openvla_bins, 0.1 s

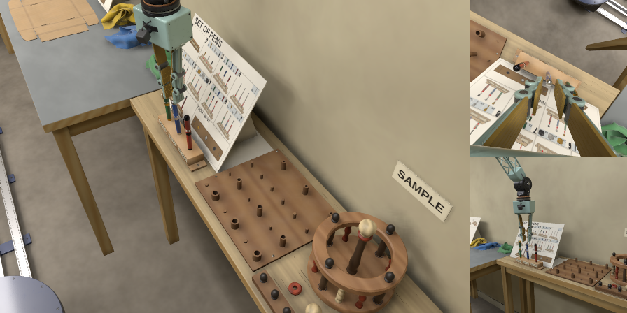R -170 -177 1148, 1 70 71, -76 -46 46, 27. Camera 869, 0 -71 -71

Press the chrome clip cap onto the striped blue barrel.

128 130 129 128 127 127 38
